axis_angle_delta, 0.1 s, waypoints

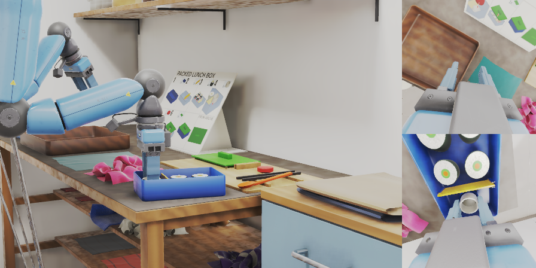R 317 -288 39, 0 0 -100, -32 -95 0, 41. L 479 402 205, 51 14 -85, 26 -97 0, 50. Base. Camera -428 -1612 344, 55 82 -13, 83 -56 -1

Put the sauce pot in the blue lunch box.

right position: 0.0 0.0 -0.9; rotation: -0.43 -0.90 0.01 0.8; gripper: 3.8
left position: 0.0 -0.1 0.0
